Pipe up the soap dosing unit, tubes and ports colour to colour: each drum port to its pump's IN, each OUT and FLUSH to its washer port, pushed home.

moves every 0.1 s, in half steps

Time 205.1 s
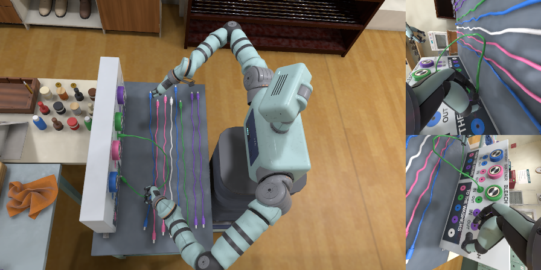C564 R486790440454582534441500419014t514521590i514558592m506536562e568748498 L480830328434575496505500400000t515470591i516456593m506464560e541754255

L551464529500486500500m500500497
L549482531500486500500
L547502530500488500500m500500497
L539520526500492500500
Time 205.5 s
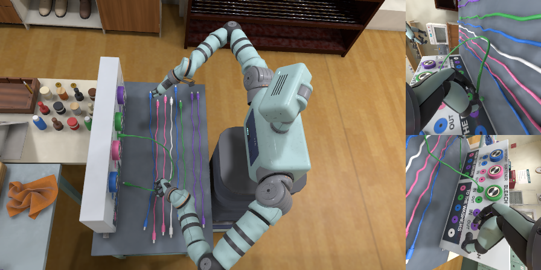C564 R486790440454582534441500419014t514521590i514558592m506536562e568748498 L491826334435575489516499401000t515470591i516456593m506463557e544758255

L532532523502494499500m500500497
L526538518e506544517
L523540517501496502500m500499498e506542517
L524540519501494502500
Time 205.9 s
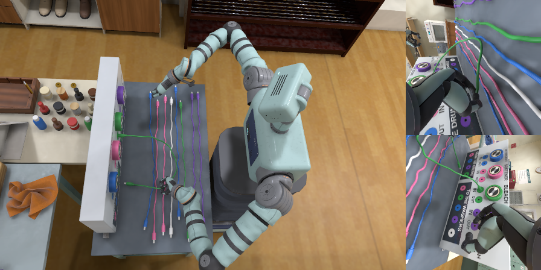C564 R486790440454582534441500419014t514521590i514558592m506536562e568748498 L497836340435575487520500402000t515470591i516456593m506463553e545768258

L523538517500496500500
L516522509
hold
hold
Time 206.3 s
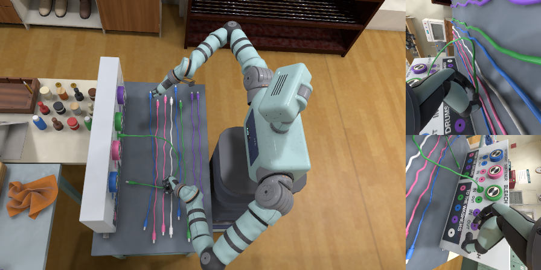C564 R486790440454582534441500419014t514521590i514558592m506536562e568748498 L500840341436575486521500402000t515470591i516456593m506462553e547774260

hold
L501498502t500494497i501506496
L501498504t500501498i500497498m500501504
L501498504t500509499i499488499m500501505
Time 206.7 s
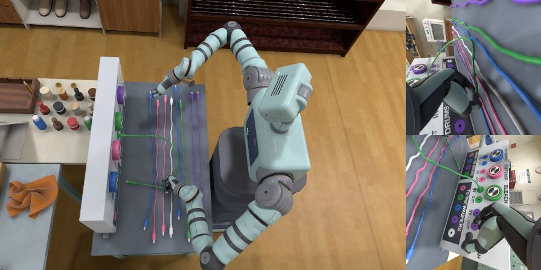C564 R486790440454582534441500419014t514521590i514558592m506536562e568748498 L500840342436575486521500402000t515470590i516454592m506463555e547774261

L501498504t499512501i498485499m500501508
L501498504i498487500
L501498504t499505500i499494500
hold
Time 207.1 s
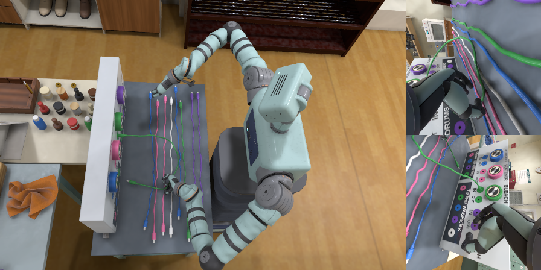C564 R486790440454582534441500419014t514521590i514558592m506536562e568748498 L499841343436575486521500402016t514481591i514440591m506464562e547775262

L501498504t500500499
L501500504
L497496503
L473484501500508500500
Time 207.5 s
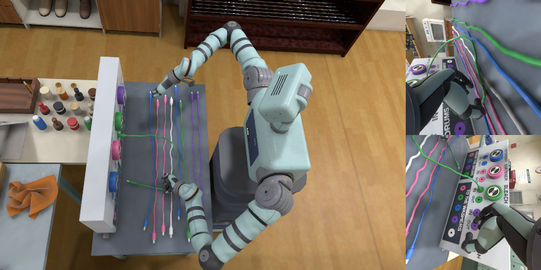C564 R486790440454582534441500419014t514521590i514558592m506536562e568748498 L498840344436575487520500402016t514481590i514440591m506464562e546775262

L445476501500518500500
L428478500500522500500
L422484501500522500500
L420490501500524500500
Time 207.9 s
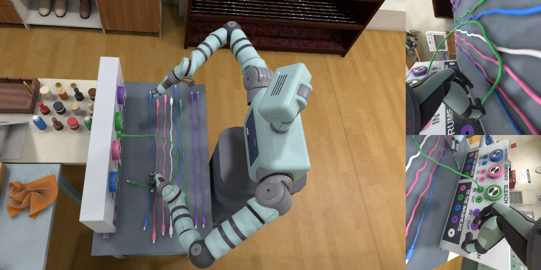C564 R486790440454582534441501419014t514521590i514558592m506536562e568748498 L481837345434575497504500400016t514481590i514440591m506464562e537765265

L418494502500524500500
L418496502500524500500
L424498502500522500500
L456496501500514500500
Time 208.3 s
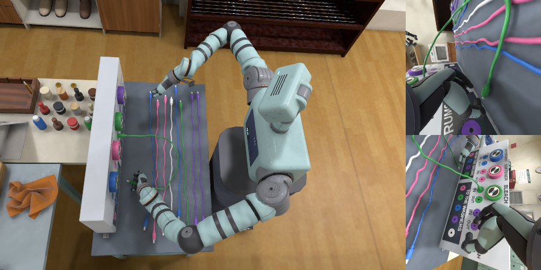C564 R486790440454582534441500419014t514521590i514558592m506536562e568748498 L464837346435575509486499401016t514481590i514440591m506464562e527757276

L487494500
hold
hold
hold
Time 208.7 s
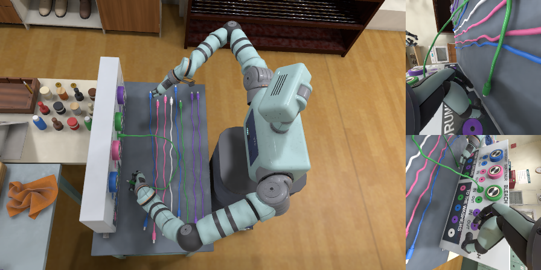C564 R486790440454582534441500419014t514521590i514558592m506536562e568748499 L464837346435575509486499401016t514481590i514440591m506464562e526756278

hold
L503498497
hold
L504498499
hold
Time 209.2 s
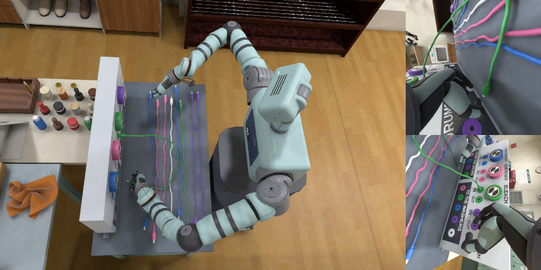C564 R486790440454582534441500419014t514521590i514558592m506536562e568748499 L464837346435575509486499401016t514481590i514440591m506464562e527757277

hold
L503512501500508500500
L504528505500516500500t500497499i500503499
L503534503500512500500t500499500i500502500
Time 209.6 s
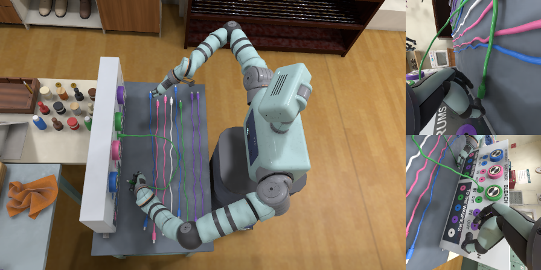C564 R486790440454582534441500419014t514521590i514558592m506536562e568748499 L464841347436575514479500402014t514480590i514442591m506464562e526759279

L504530499t500498500i500502500
L504516499t500500501i500500501
hold
hold
hold
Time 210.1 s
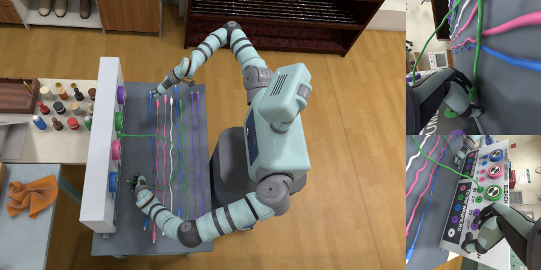C564 R486790440454582534441500419014t514521590i514558592m506536562e568748499 L464845347436575514478499402014t514479591i514442592m506464562e527763281

L499498496t501495500i501505500
L498500494
Li501505500
Li500505500
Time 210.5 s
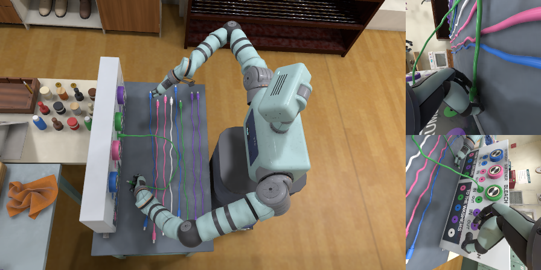C564 R486790440454582534441500419014t514521590i514558592m506536562e568748499 L464845346436575514478499402007t514475591i515447592m506464562e527763281

Li500505500
Li500501500
Lt500498498i501504498
Lt501494496i502507495m500500498
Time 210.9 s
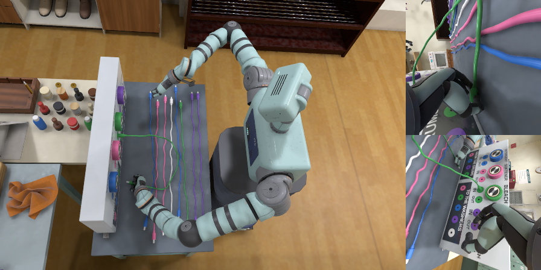C564 R486790440454582534441500419014t514521590i514558592m506536562e568748499 L464845346436575514478499402006t514475591i515449592m506464562e527763281

Lt501492496i502509495m500500497
L502496499t500496498i500504498
L502490499i500505499m500500497
L502480499t500497499
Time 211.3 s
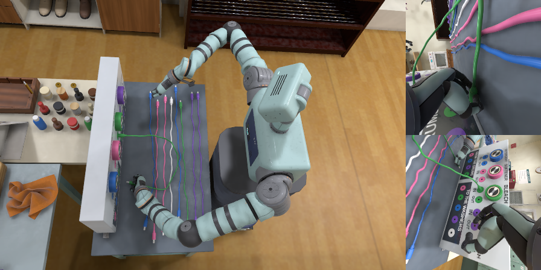C564 R486790440454582534441500419014t514521590i514558592m506536562e568748499 L464845346436575514478499402004t515474589i515450591m506464559e527763281

L501466502m500500497
L501460504
L503472501
L502488499m500500498
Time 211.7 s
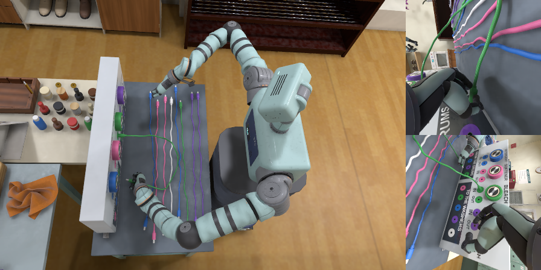C564 R486790440454582534441500419014t514521590i514558592m506536562e568748499 L464838347436575514478499402004t514474590i515450592m506464556e526757279

hold
hold
L500488513501488496500i501505497m500499499
L496480525500476489500
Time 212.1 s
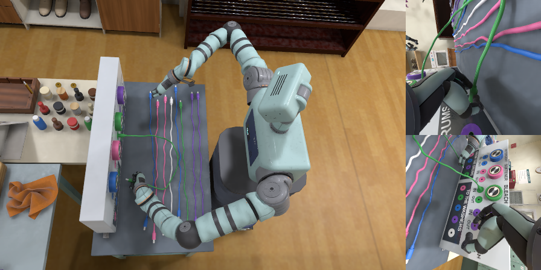C564 R486790440454582534441501419014t514521590i514558592m506536562e568748499 L464837348436576512482500402004t514474590i515450592m506463554e525756280

L494476530500470487500
L494478530499472490500
L487482522497480492500
L480488516501486496500
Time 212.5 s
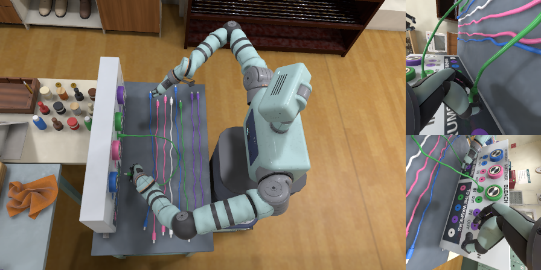C564 R486790440454582534441500419014t514521590i514558592m506536562e568748499 L461834354442581499501500400005t514474590i515451591m506463553e521750287

L486492507
L496494501500498500500
L501496497
hold
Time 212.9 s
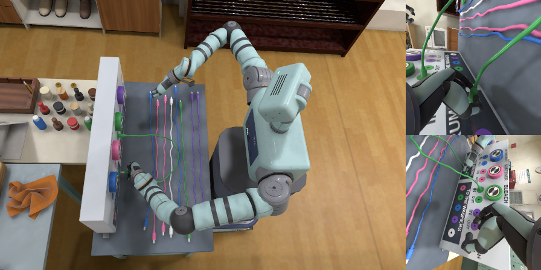C564 R486790440454582534441500419014t514521590i514558592m506536562e568748499 L459833355442582497504500400005t514474590i515451591m506463553e520749290

hold
L496500499
L490502501
L490500501
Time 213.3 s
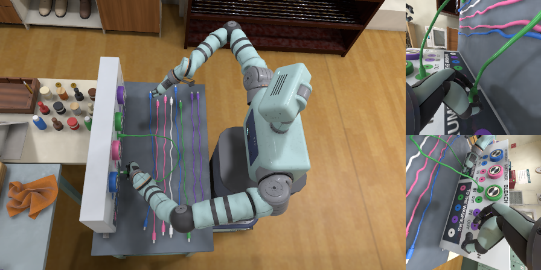C564 R486790440454582534441500419014t514521590i514558592m506536562e568748499 L458834355442582497504500400005t514474590i515451591m506463553e520750291

L489498498
L490498497
L493496498
L495496498
